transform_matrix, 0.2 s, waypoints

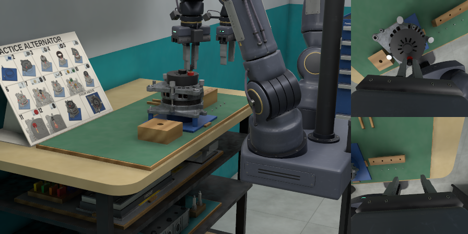R 393 -288 164, 1 0 -100, 1 -100 0, 60. L 388 14 197, 0 0 -100, -55 -84 0, 14. Base. Camera -387 1596 547, 44 -85 -28, -89 -46 1
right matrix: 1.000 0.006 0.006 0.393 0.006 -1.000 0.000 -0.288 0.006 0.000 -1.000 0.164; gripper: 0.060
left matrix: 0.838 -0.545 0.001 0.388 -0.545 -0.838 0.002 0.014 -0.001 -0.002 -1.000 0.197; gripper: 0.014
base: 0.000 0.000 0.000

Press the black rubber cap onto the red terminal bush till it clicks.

left matrix: 0.839 -0.544 0.004 0.388 -0.544 -0.839 0.001 0.015 0.003 -0.003 -1.000 0.196; gripper: 0.000
